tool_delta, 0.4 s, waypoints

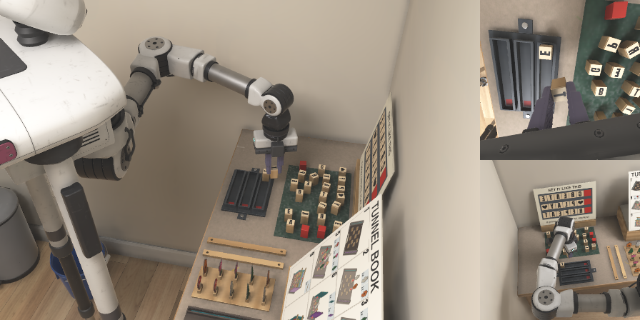R 91 877 1001, 1 100 -1, 99 0 11, 19. Base. Camera 966, 0 65 76, 100 0 0

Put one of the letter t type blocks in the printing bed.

R522480511501500536494 B500500500
